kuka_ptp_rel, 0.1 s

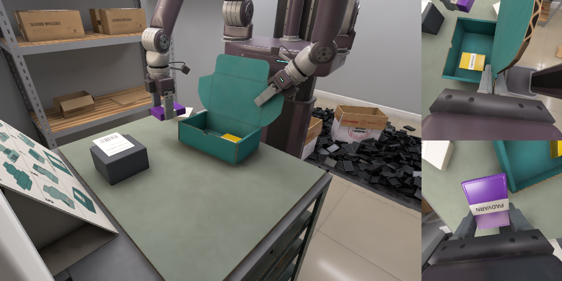R joints -3 36 38 71 -1 35 14, 503 -170 122, 1 -1 -100, 18 98 0, 67. L joints 10 19 41 127 103 42 -28, 310 86 167, 19 -63 -75, -98 -4 -20, 7. Torso joints 845. Base. Camera 966 422 449, -66 -55 -51, -64 77 1

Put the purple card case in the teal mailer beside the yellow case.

R: PTP_REL {A1 -3.32, A2 -1.47, A3 1.02, A4 1.87, A5 0.23, A6 -1.32, A7 -0.72}
R: GRIP(61.4)
L: GRIP(0.2)
